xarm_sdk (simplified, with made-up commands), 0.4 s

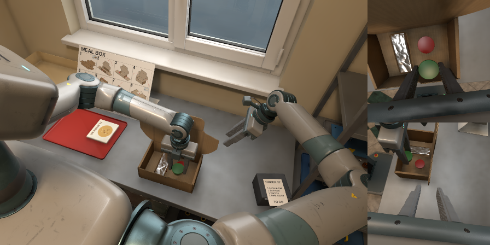R 636 -231 220, -4 48 -87, 100 4 -3, 40. L 517 -74 88, 0 0 -100, 5 -100 0, 50. Base. Camera -12 -248 968, 65 20 -73, 35 -94 5
right.set_servo_cartesian([636.2, -231.4, 220.2, -178.1, -29.0, 91.3])
right.set_gripper_position(264)
left.set_servo_cartesian([516.9, -73.6, 87.8, -180.0, 0.1, 3.1])
left.set_gripper_position(331)
base.move(0.0, 0.0, 0.0)

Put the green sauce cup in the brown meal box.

right.set_servo_cartesian([636.4, -231.3, 220.1, -178.1, -29.0, 91.3])
left.set_servo_cartesian([516.0, -73.7, 27.1, -180.0, 0.0, 3.1])
left.set_gripper_position(312)
base.move(0.0, -0.2, 0.0)
